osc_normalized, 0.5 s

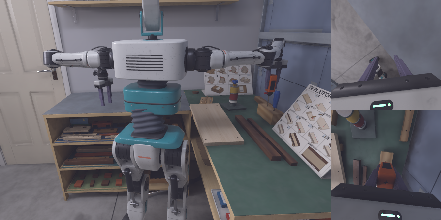R 452 -643 198, 1 1 -100, 26 -97 0, 42. L 296 419 81, 0 0 -100, 97 -23 0, 60. Base. Camera -917 -302 542, 90 22 -36, 23 -97 -2

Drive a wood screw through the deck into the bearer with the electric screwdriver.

[-0.032, 0.414, 0.273, 0.000, 0.000, 0.000, 0.50, 0.000, 0.000, 0.000, 0.000, 0.000, 0.000, 0.06, 0.000, 0.000, 0.000]
